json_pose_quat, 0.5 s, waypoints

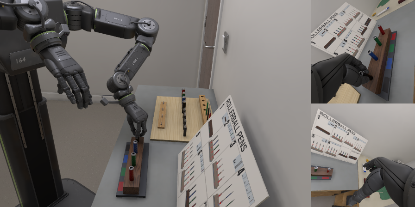R 510 -148 349, 0 0 -100, 100 0 0, 81, tips 13 -10 103, 18 89 104, 3 90 105, -11 90 102, -24 88 86. L 470 128 73, 4 1 -100, -99 10 -3, 7, tips 12 -29 105, 20 -47 106, 4 -50 105, -8 -36 47, -18 -35 43. Base. Camera 977 -480 616, -51 73 -46, 81 58 2
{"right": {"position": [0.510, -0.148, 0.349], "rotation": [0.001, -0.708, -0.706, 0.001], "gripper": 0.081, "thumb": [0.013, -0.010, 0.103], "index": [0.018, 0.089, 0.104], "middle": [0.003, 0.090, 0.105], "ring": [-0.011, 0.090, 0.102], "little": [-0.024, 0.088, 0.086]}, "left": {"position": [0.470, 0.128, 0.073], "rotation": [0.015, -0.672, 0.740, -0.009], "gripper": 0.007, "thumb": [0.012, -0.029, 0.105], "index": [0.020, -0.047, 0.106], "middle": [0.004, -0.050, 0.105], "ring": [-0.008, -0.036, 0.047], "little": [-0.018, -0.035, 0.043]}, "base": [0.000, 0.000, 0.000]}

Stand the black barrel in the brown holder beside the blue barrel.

{"right": {"position": [0.510, -0.147, 0.349]}, "left": {"position": [0.471, 0.128, 0.095], "gripper": 0.021, "thumb": [0.012, -0.021, 0.105], "index": [0.020, -0.057, 0.105], "middle": [0.004, -0.058, 0.105], "ring": [-0.008, -0.035, 0.048]}}
